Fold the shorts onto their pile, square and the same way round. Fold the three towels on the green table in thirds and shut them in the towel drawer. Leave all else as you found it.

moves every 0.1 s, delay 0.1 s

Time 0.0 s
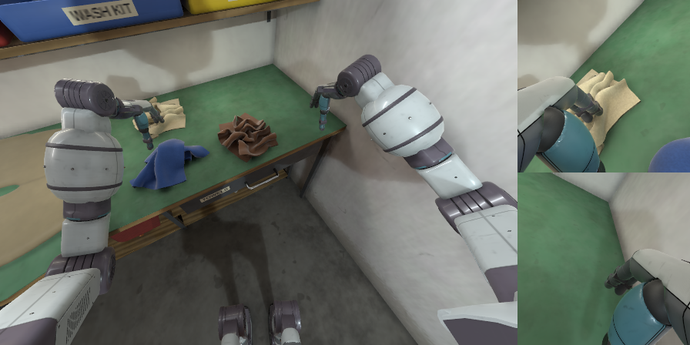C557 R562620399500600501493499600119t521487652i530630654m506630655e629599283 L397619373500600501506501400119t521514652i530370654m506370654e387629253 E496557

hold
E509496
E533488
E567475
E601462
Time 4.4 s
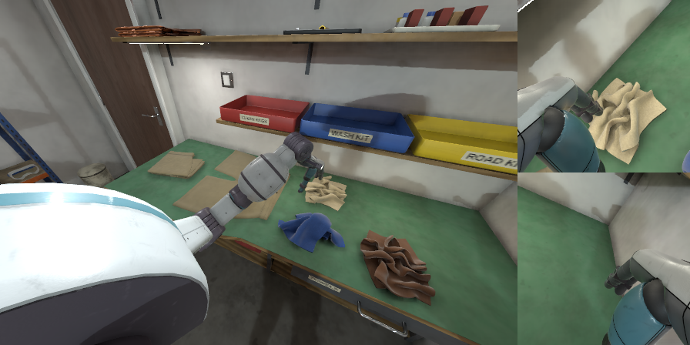C537 R680633285500600500575500566119t521487652i530630654m506630655e617620169 L560631400500600500424501435119t521514652i530370654m506370654e451633339 E549537

B492526514
B491529515
B491531516
B490533517
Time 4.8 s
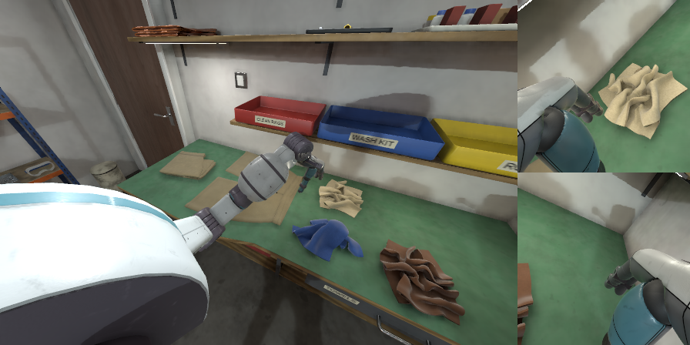C537 R680633285500600500575500566119t521487652i530630654m506630655e617620169 L560631400500600500424501435119t521514652i530370654m506370654e451633339 E549537

B490534518
B489535520
B489537520
B488538520
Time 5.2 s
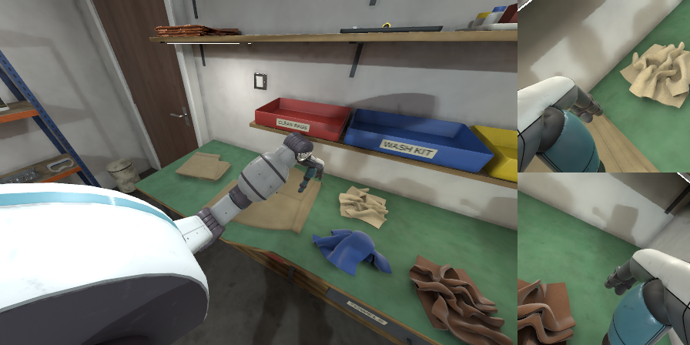C537 R680633285500600500575500566119t521487652i530630654m506630655e617620169 L560631400500600500424501435119t521514652i530370654m506370654e451633339 E549537

B488539521
B488540522
B488541522
B488541521
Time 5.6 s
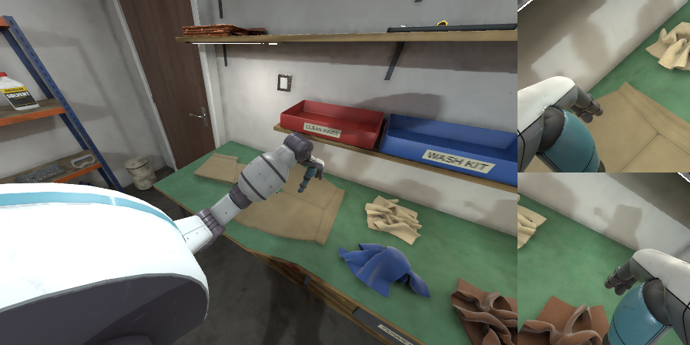C537 R680633285500600500575500566119t521487652i530630654m506630655e617620169 L560631400500600500424501435119t521514652i530370654m506370654e451633339 E549537

B488540521
B488540521
B488539521
B488539521
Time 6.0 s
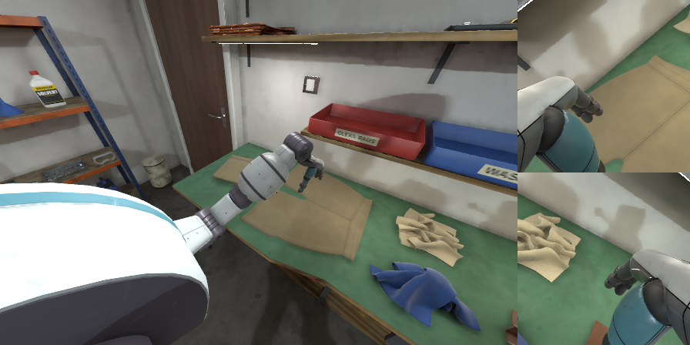C537 R680633285500600500575500566119t521487652i530630654m506630655e618619169 L560631400501600500424501435119t521514652i530370654m506370654e451633339 E549537

B488538520
B489537519
B490535519
B490533518
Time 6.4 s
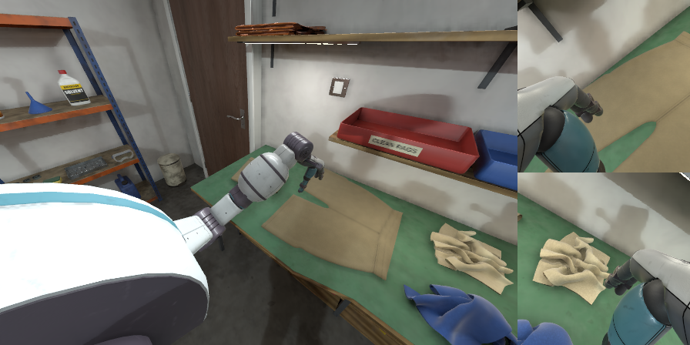C537 R680633285500600500575500566119t521487652i530630654m506630655e618619169 L560631400501600500424501435119t521514652i530370654m506370654e451633339 E549537

B490531517
B491529516
B492527515
B493525513
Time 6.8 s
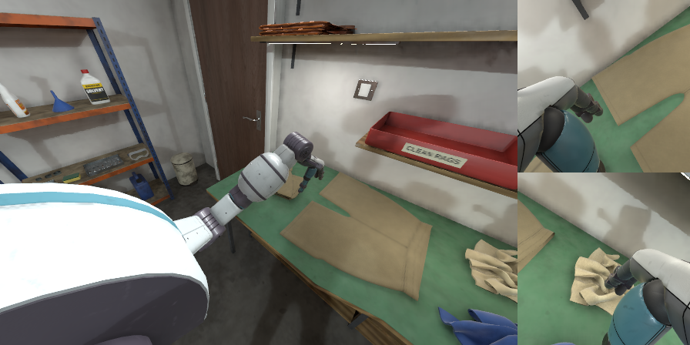C537 R680633285500600500575500566119t521487652i530630654m506630655e618620169 L560631400501600500424501435119t521514652i530370654m506370654e451633339 E549537

B494523511
B494520510
B495517509
B496514508
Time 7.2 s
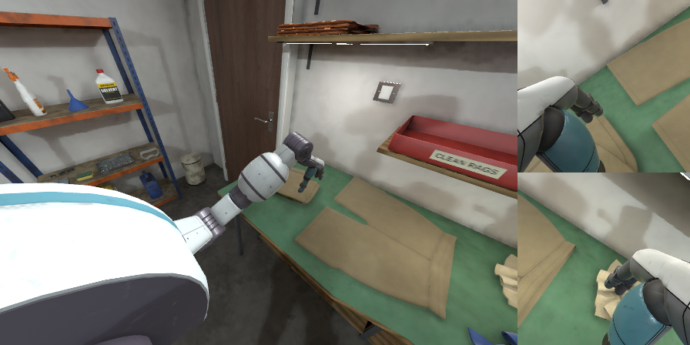C537 R680633285501600500575500566119t521487652i530630654m506630655e618619169 L560631400501600500424501435119t521514652i530370654m506370654e451633339 E549537

B497511506
B498508504
B499505502
hold
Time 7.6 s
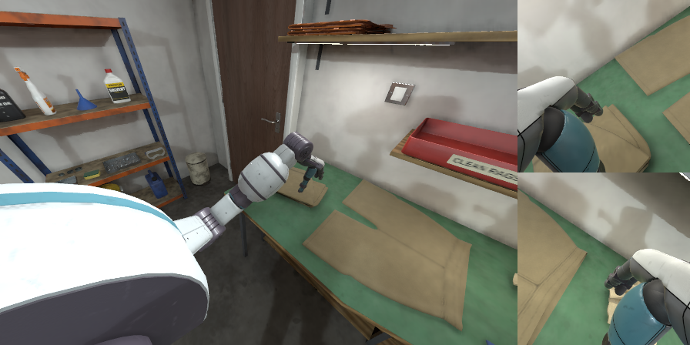C537 R680633285501600500575499566119t521487652i530630654m506630655e618620169 L560631400501600500424501435119t521514652i530370654m506370654e451633339 E549537

hold
hold
E490498
E465491
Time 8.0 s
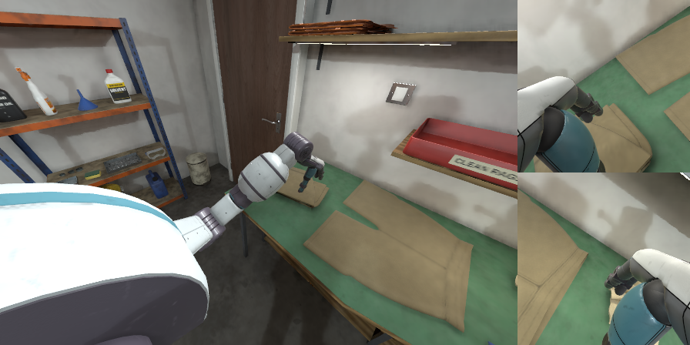C537 R680633285500600500575499566119t521487652i530630654m506630655e617620169 L560631400500600500424501435119t521514652i530370654m506370654e451633339 E549537

E431482
E400473
E380468
E378468
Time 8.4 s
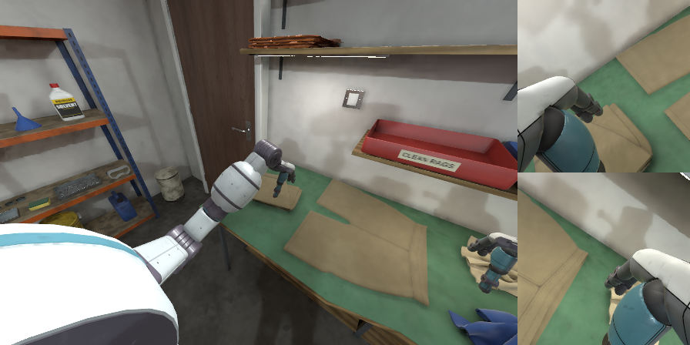C534 R662634324500600500559499581119t521487652i530630654m506630655e627621197 L519633409500600500441501419119t521514652i530370654m506370654e427634325 E536534

E394472
E426481
hold
hold
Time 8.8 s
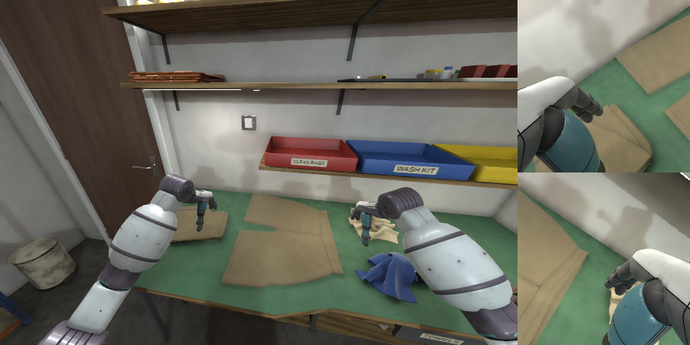C527 R600637387500600500516499599119t521487652i530630654m506630655e626624257 L434636399500600501484501401119t521514652i530370654m506370654e389638282 E509527

hold
hold
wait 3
E500510
E500534
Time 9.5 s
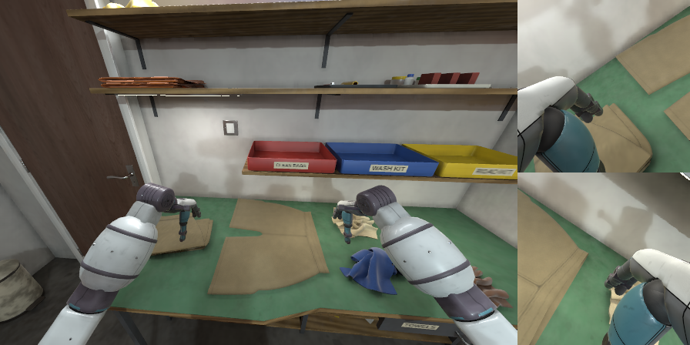C526 R590638393500600501510499599119t521487652i530630654m506630655e624624265 L424636394500600501489501401119t521514652i530370654m506370654e386638275 E506526

E500561
E500576
E500568
hold
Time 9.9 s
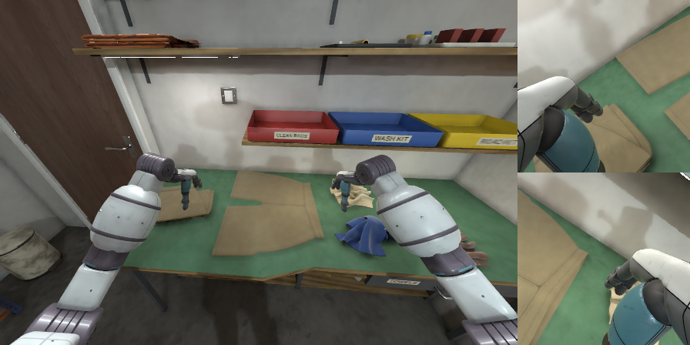C537 R590633393500600501510499599119t521487652i530630654m506630655e624620266 L424631395500600501490501401119t521514652i530370654m506370654e386633276 E506537

hold
hold
hold
hold
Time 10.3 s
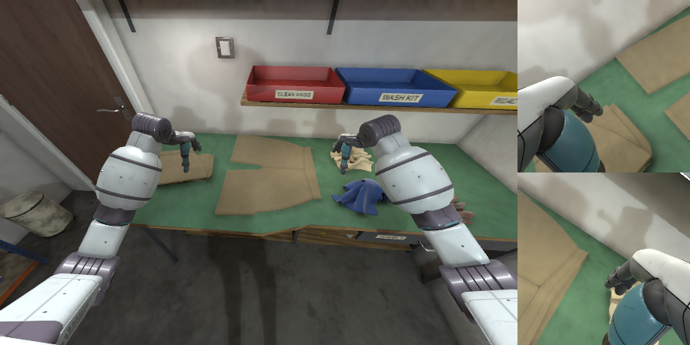C545 R590629395500600501510499600119t521487652i530630654m506630655e624616267 L424628396500600501490501401119t521514652i530370654m506370654e386630277 E506546

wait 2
R498502500500497499500t500502501i500498501m500497500 L503502503501503501500t500498501i500502501m500503500
R495504501501493498500t500506501i500494501m500494500 L507503506502507501500t500494501i500506501m500506500
R493506502502490498500t500509501i500491501m500491500 L510505509502511502500t500491501i500509501m500509500
R492507502502488498500t500510501i500490500m500489500 L512506512503513503500t500490501i500510500m500511500
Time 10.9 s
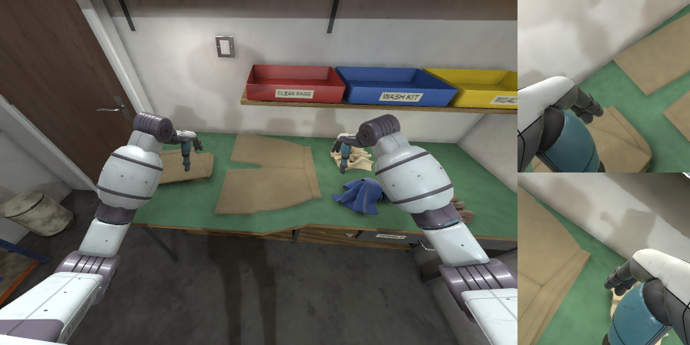C545 R589630395502600501505499600118t521489653i530627654m506628654e624616267 L425628398499600502485502401118t522511653i530373654m506373654e386629277 E506546

R491508502502487497500t500510500i500490500m500489500 L513507513503514503500t500490500i500510500m500511500
R491508502502486497500t500511500i500490500m500489500 L514507513504514502500t500489500i500510500m500511500
R491507501502486498500t500511500i500490500m500489500 L513507513504514502500t500489500i500510500m500511500
R491507501502486498500t500511500i500489500m500489500 L513507513504514503500t500489500i500511500m500511500
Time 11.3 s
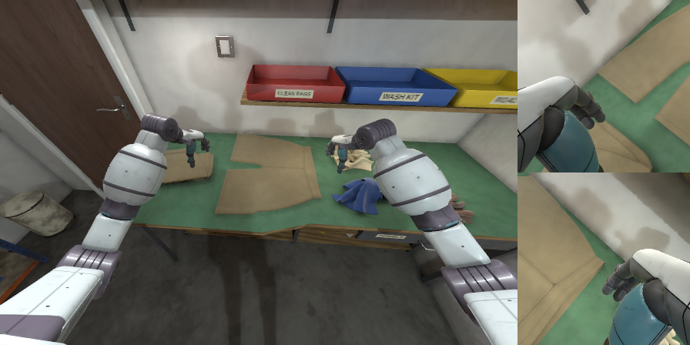C546 R586633396506600505486496599091t522502653i530614655m506614654e625616266 L430631403495600507465505406092t522498653i530386655m506386654e387628280 E506546

R491508502502486497500t500511500i500489500m500489500 L513506513504514503500t500489500i500511500m500511500
R491508502502486497500t500510500i500489500m500489500 L514508512503514502500t500490500i500511500m500511500
R490508502502487498500t500510500i500495500m500490500 L513507513503514502500t500490500i500505500m500506500
R490507502503487498500i500495500m500495500 L513507513504514503500i500505500m500505500
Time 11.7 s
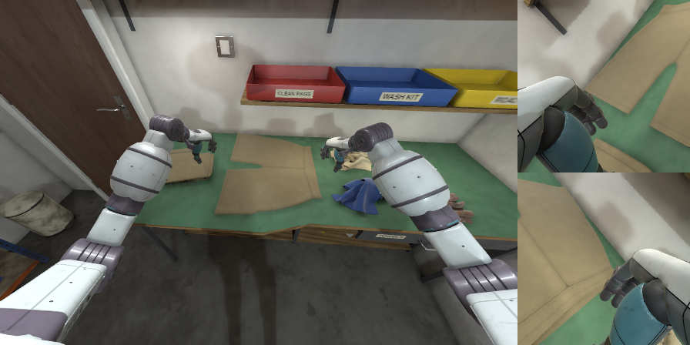C546 R582636397509599509466495594065t522515653i530600655m506601655e626615266 L436634409493599513446507416065t522485653i530400655m506400654e388626284 E506546

R491508502503486497500t500502500i500496500m500497500 L513507512504514503500t500498500i500504500m500504500
R492508501502486497500t500497500i500499500 L514507512503515502500t500503500i500501500m500501500
R491508501502486498500t500504499i500496499m500497499 L513506513503515502500t500495499i500504499m500502499
R491508502502486498500t500501500i500499500m500499500 L513507513504514502500t500499500i500501500m500501500
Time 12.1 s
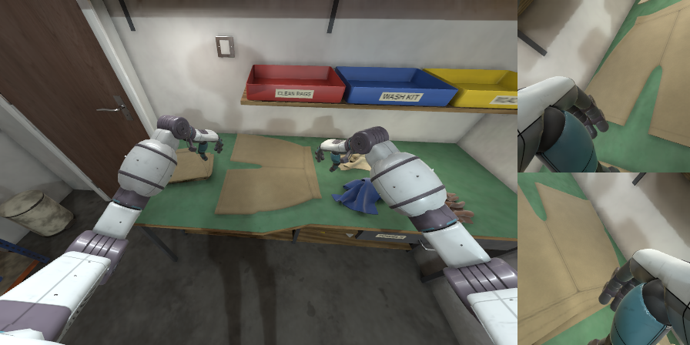C545 R578639398511598514447494585054t522520653i530595655m506595654e626614266 L442637415492598519429508430055t522480653i530405655m506405654e389623288 E506546

R491508502502487498500t500503500i500498500m500499500 L512507513504514503500t500498500i500502500
R491507502502487497500i500501500m500501500 L512507513503514503500t500493500i500505500m500503500
R491507501502486497500 L513506513503514503500t500499500i501500500m500501500
R491507502502486497500 L513507512503514503500t500501500i500499500
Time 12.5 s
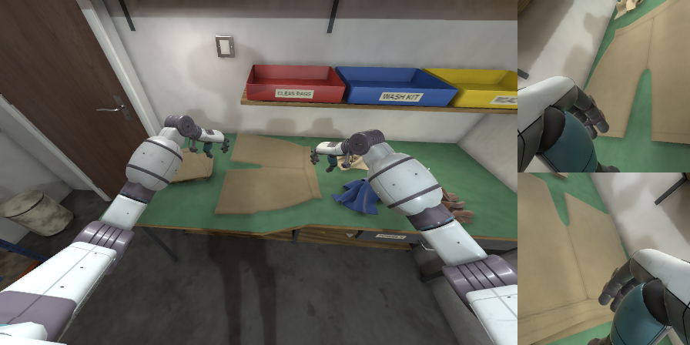C546 R574643399512597519431494572051t522522653i530593655m506593654e626614268 L447640421492596526416508446050t522477653i530408655m506406654e393620294 E506546

R491508502502487498500 L513507512504514502500m500499500
R491508502502487498500 L513507513504514502500
R492508501502486497500 L513507513503514503500
R492508501502486497500 L513507513503514503500
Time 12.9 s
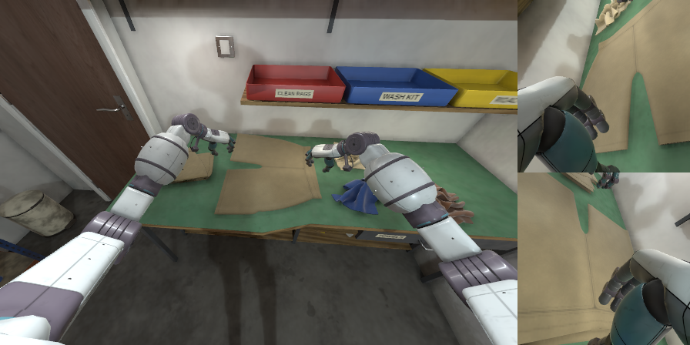C546 R570646400511596525418495557051t522522653i530594654m506594654e625613270 L453643426494594532406506465051t522478653i530407655m506407654e397618299 E506546

R492508502502486497500 L513507513503514503500
R491508502501487497500 L512507512503514503500
R492506502501488497500 L511505511503513503500
R493506501501489498500 L510505510503511502500
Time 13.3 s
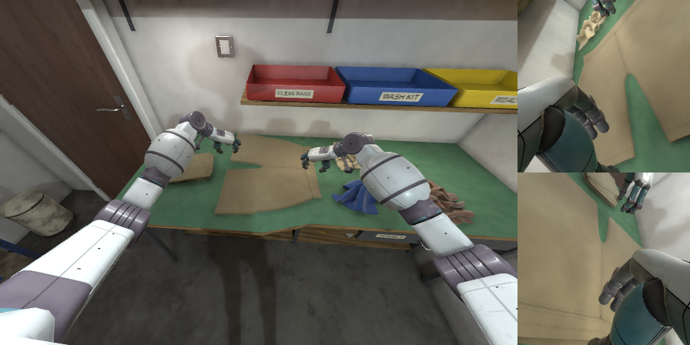C546 R567649401511595530408498539051t522522653i530594654m506594654e623612273 L458646432497593537401503486051t521478653i530407655m506406654e403613306 E506546

R495505501501492499500 L508505507502508502500
R497503501501495499500 L505502505501506501500
R498501500 L503501502
R499500500500499500500
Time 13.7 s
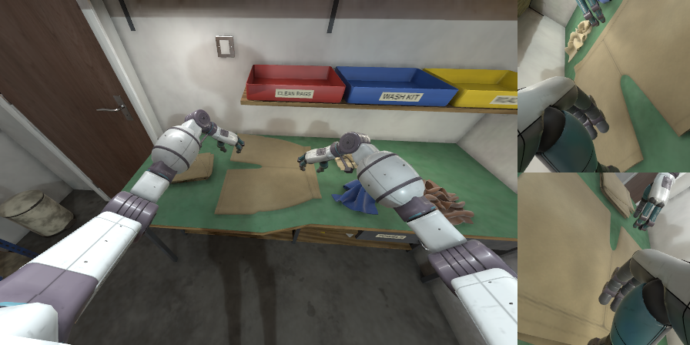C546 R564651401509594533404500527051t522522653i530594654m506594654e621612275 L462648435500591540400500499051t521478653i530407655m506406654e407610311 E506546

hold
L499500500
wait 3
L499500500
hold
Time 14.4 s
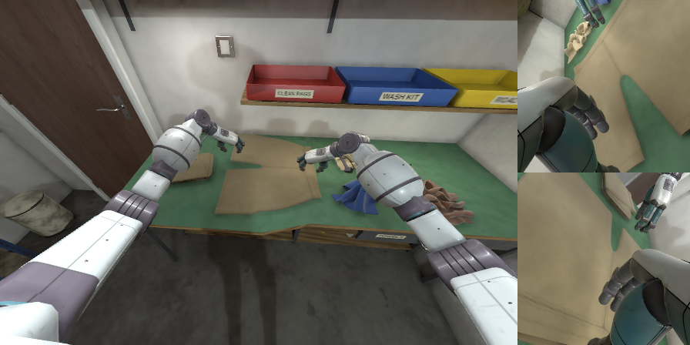C546 R564651401509594533403500526051t522522653i530594654m506594654e621612275 L462647435500591540400500500051t521478653i530407655m506406654e408610311 E506546

hold
hold
R500500499
R500500498 B501500500
R500500497 B502500500
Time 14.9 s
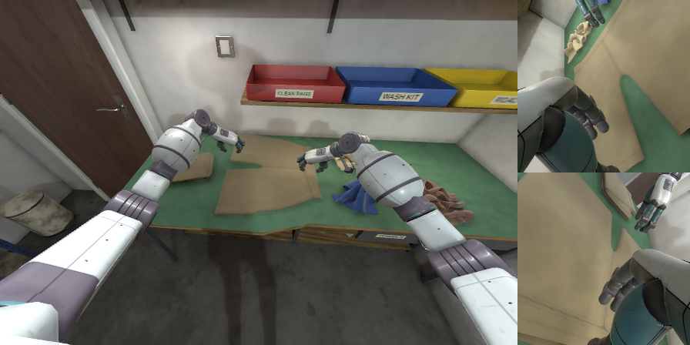C546 R564651401509594533404500526051t522522653i530594654m506594654e621612275 L462647435500591540400500500051t521478653i530407655m506406654e408610311 E506546

R500500497 B504500500
R500500496 L500501501 B505500500
R500500494 B507500500
R500501492 B508501501
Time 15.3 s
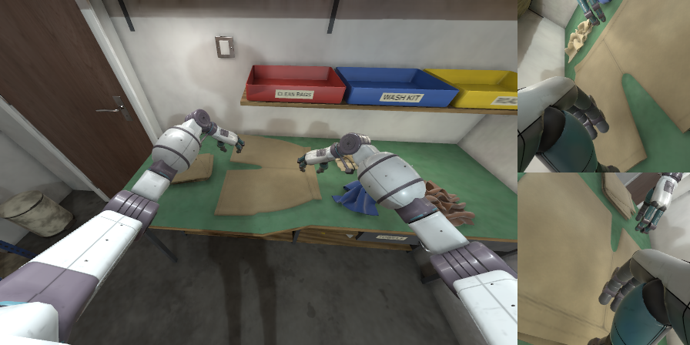C546 R564651400509594533404500526051t522522653i530594654m506594654e622612274 L462648436500591540400500500051t521478653i530407655m506406654e408610311 E506546

R500501491 B509501501
R499501490 B509500500
R499500489 B510500500
R500500488 B512500500
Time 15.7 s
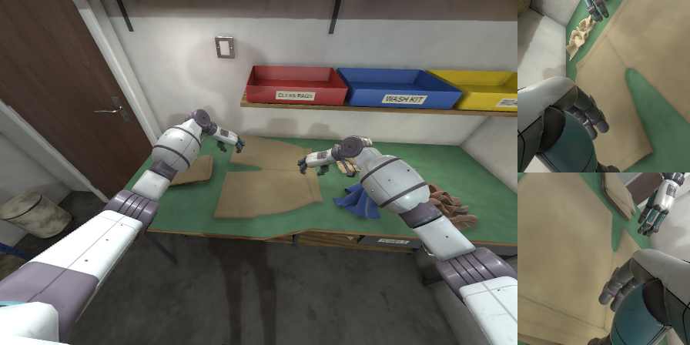C546 R564651395509594533404500526051t522522653i530594654m506594654e624613270 L462648436500591540400500500051t521478653i530407655m506406654e408610310 E506546

R500500487 B513500500
R499501486 B514500500
R500501485 B515500501
R500500485 B515501501
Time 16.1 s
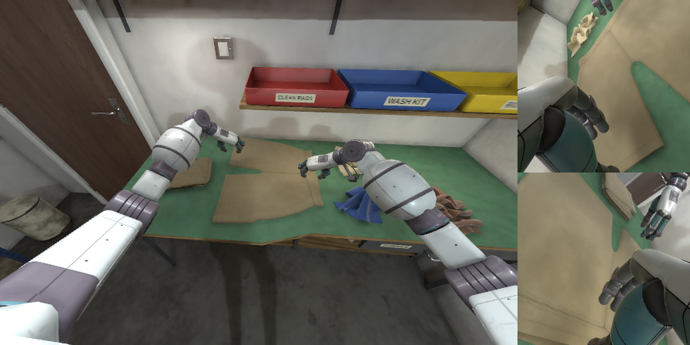C546 R564651390509594533404500526051t522522653i530594654m506594654e626614266 L462648436500591540400500500051t521478653i530407655m506406654e408610310 E506546

R499500484500500500500 B515501501
R499500483 B516500500
R500499483 B517500500
R500500483 B517500501
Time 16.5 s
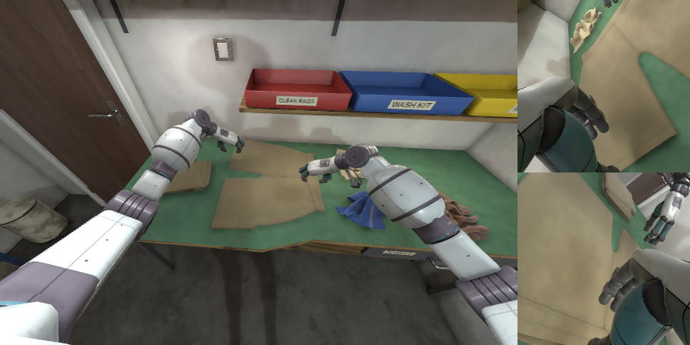C545 R564651383509594533404500527051t522522653i530594654m506594654e630614260 L462647436500591540400500500051t521478653i530407655m506406654e408610310 E506546

R500501483 B517500501
R499500482 B518500501
R499500482 B518501500
R499500483 B517501500
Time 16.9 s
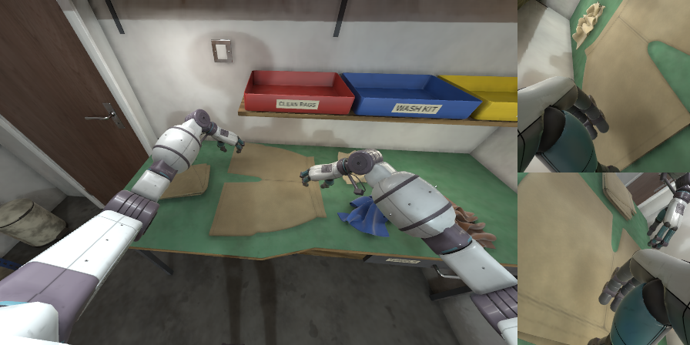C545 R563651375509594533404500527051t522522653i530594654m506594654e634614254 L462647436500591540400500500051t521478653i530407655m506406654e408610310 E506546

R500501483 B517500500
R499499483 B517500501
R500500482 B517500501
R500501483 B516501501
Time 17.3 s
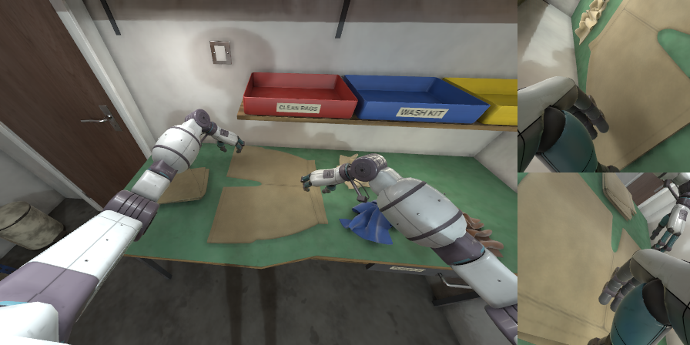C545 R563651368509594533404500526051t522522653i530594654m506594654e637614249 L462647436500591540400500500051t521478653i530407655m506406654e408610310 E506546

R499500484 B515501500
R499500485 B515500500
R499499486500501500500 B515500500
R500501486 B514500501
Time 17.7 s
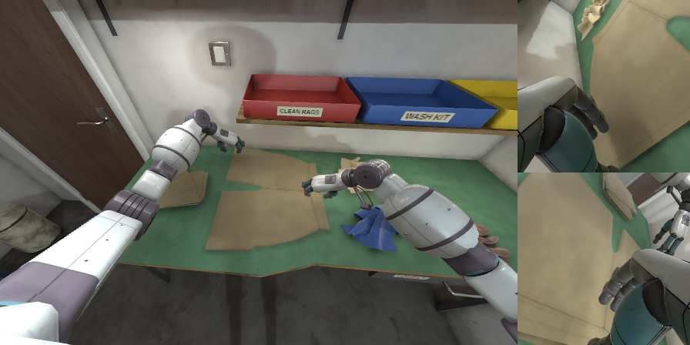C545 R563651361509594533404500527051t522522653i530594654m506594654e640613243 L462648436500591540400500500051t521478653i530407655m506406654e408610310 E506546

R500501487 B512500501
R500499488 B511500501
R499499488 B511500500
R499500490 B510500500
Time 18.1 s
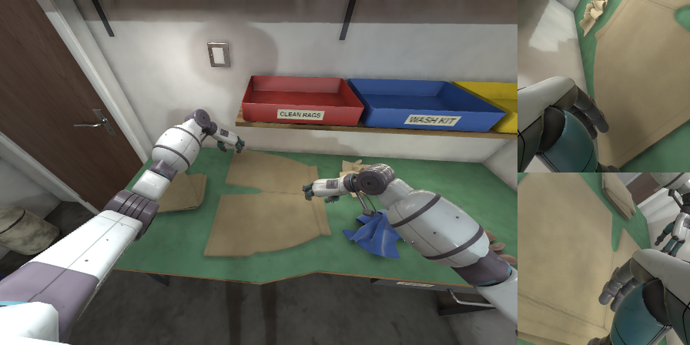C546 R563651356509594533404500527051t522522653i530594654m506594654e642612239 L462648436500592540400500500051t521478653i530407655m506406654e408610310 E506546

R500501492 B508500500
R500501493 B507501500
R500500493 B506501500
R499499495 B505500500
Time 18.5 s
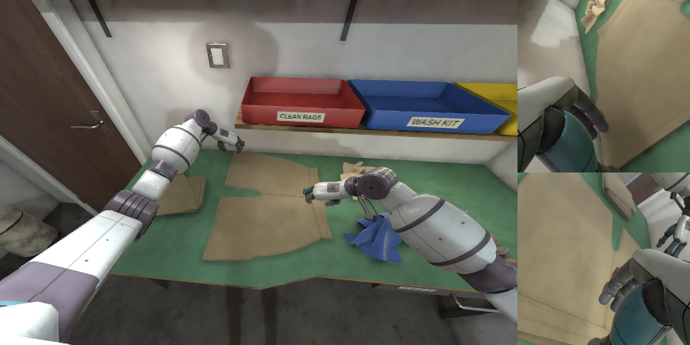C546 R562651352509594533404500527051t522522653i530594654m506594654e643611236 L462648436500592540400500500051t521478653i530407655m506406654e408610310 E506546

R499499496 B504500500
hold
hold
hold
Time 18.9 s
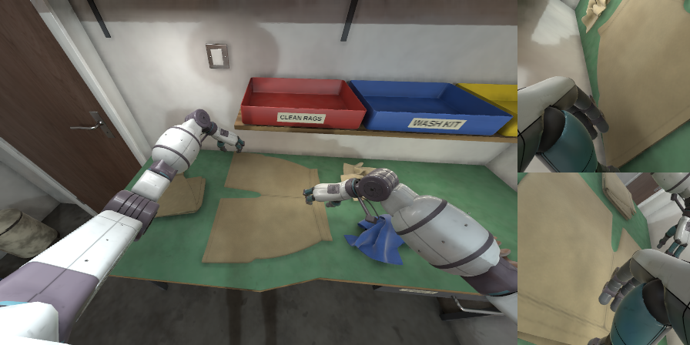C546 R562651351509594533404500527051t522522653i530594654m506594654e644611235 L462648435500592540400500500051t521478653i530407655m506406654e408610311 E506546

hold
hold
hold
R501503509t500501500i500499500m500499500 L502502502t500498500i500501500m500501500
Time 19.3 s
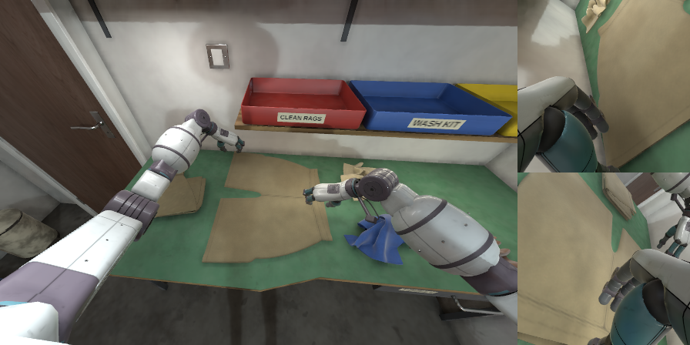C545 R562651351509594533404500527051t522522653i530594654m506594654e644611236 L462647436500591540400500500051t521478653i530407655m506406654e408610311 E506546

R502505520500500501500t500505500i500496500m500496500 L505504504500501499500t500494500i500505500m500504500
R503508530500499502500 L508506507500501498500
R504510537501499502500i500496500m500496500 L509508509500501498500t500499500i500501500m499500500
R504509541501499502500i500499500m500500501 L509509509500502498500t500494499i500504499m500502500
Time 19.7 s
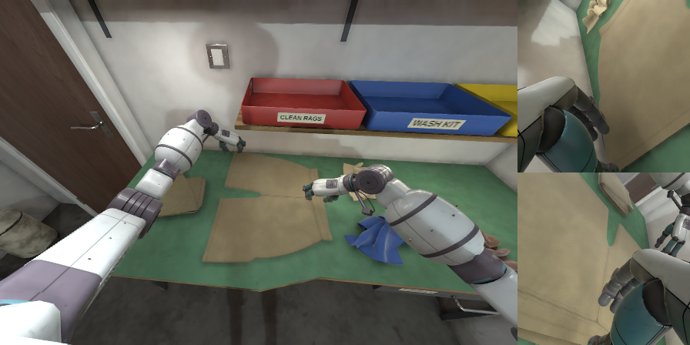C545 R563654360507594533404498526044t522526653i530591654m506591654e641613241 L464649438502591540400502501042t522473653i530411655m506410654e410610312 E506546

R505507541501499502500t500509498i500495499m500498499 L508508508t500499500i500501500m500501500
R505505541t500501500i500499500m500499500 L507507507501501499500t500497500i500502500m500501500
R504505540t500505499i500497500m500498500 L507508506t500493499i500505500m500503500
R503504541t500496501i500501501 L506508505t500501500i500499500m500501500
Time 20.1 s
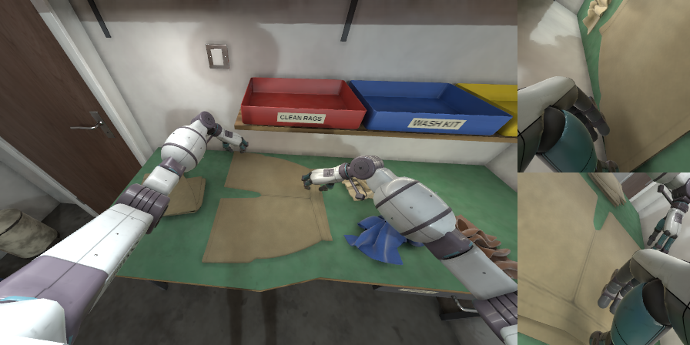C546 R565657378504594534403495525037t522531653i530588654m506589654e634616252 L468653441505591541400504503039t522471653i530413654m506411654e415608315 E506546

R503504541 L506508505
R504503541 L506508506
R504503541 L505507505
R504501538 L504506504500500500500
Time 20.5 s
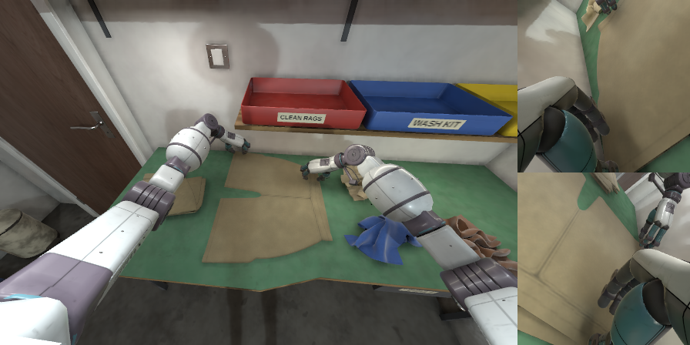C546 R566658395504594534403496525040t522528653i530588655m506588654e625616266 L470656443505591541400504503040t522471653i530412654m506412654e419607317 E506546

R503501532 L503506503
R502500524 L502505502
R501500516 L502502501
R502500508 L501501500
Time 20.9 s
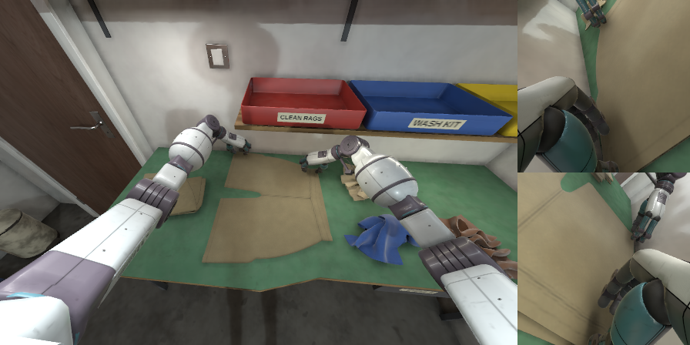C546 R567659408504594534403496525040t522528653i530588655m506588654e617614277 L472659445505591541400504503040t522472653i530411654m506412654e422606318 E506546

R500500502
R500500500
hold
hold
R500503500 L500503500
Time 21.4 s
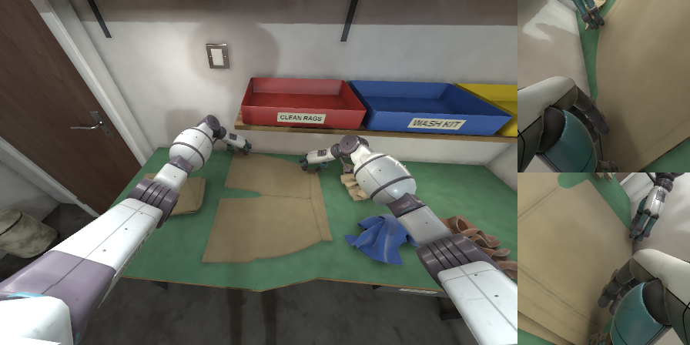C546 R568659409505594534403496525040t522528653i530588655m506588654e616613279 L472659445505591541400504503040t522472653i530411654m506412654e422606318 E506546

R500504500 L499504499
R500506499 L500505499
R500505499 L499504499
R500505500 L500505499
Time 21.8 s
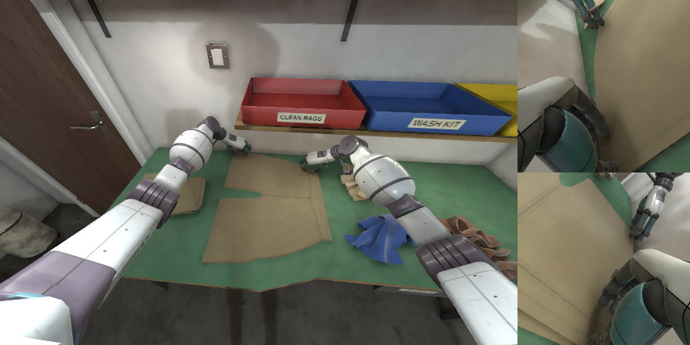C546 R568660409505594534403496525040t522528653i530588655m506588654e616614279 L472660444505591541400504503040t522472653i530411654m506412654e422606318 E506546

R500505500 L499505499
R500506500 L500505499
R500505500 L500506498
R500500500 L500500500
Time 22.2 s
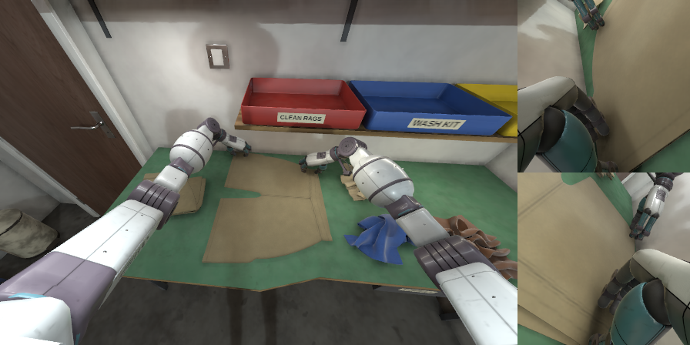C545 R568662409505594534403496525040t521528653i530588655m506588654e615614279 L472661444505591541400504503040t521472653i529412654m506412654e422607318 E506546

Lt500501500
hold
hold
Lt501501501i501500501
Rt500499500
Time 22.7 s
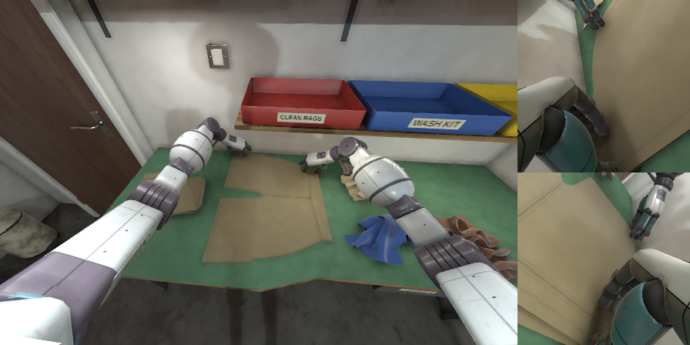C545 R568662409505594534403496525040t521528653i530588655m506588654e615614279 L472661444505591541400504503041t521472653i530411654m506412654e422607318 E506546

hold
R500502501 L500502501
hold
R500502501 L500503501
hold
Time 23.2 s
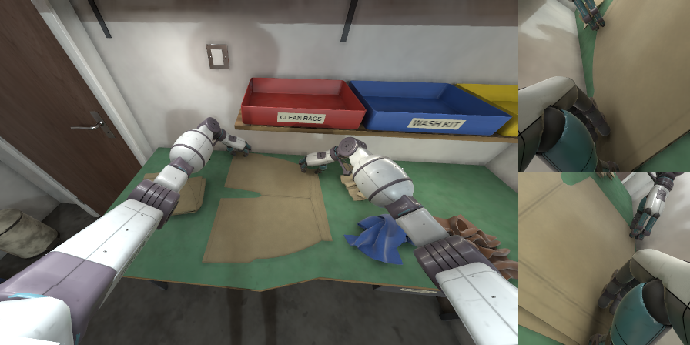C545 R568662409505594534403496525040t521528653i530588655m506588654e615614279 L472661445505591541400504503041t522473654i530412655m506412654e422607318 E506546

R501503501 Lt500500499i500500499
L500504501
Lt499500499
R500504502
Lt500501500i500499500
Lt500497500i500501500m500501500
R501503501 L500504502t501494500i500503500m500502500
